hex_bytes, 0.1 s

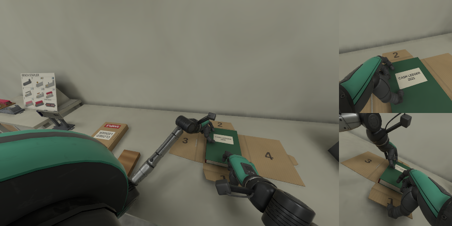R 163 437 215, -18 93 31, 28 -25 93, 44, tips 14 5 118, 15 85 118, 6 43 75, -10 40 66, -22 40 60. L 187 455 403, 56 81 -17, -29 0 -96, 41, tips 15 -8 117, 15 -86 118, 6 -44 75, -10 -40 66, -22 -39 60. Base. Camera 496, -5 58 81, 100 9 0

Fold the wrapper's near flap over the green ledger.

80281B7F38008008009E880D80C80080080080080080080080080080080080080080080080080080080092A800800800800800800800800800800800800800800800800800800
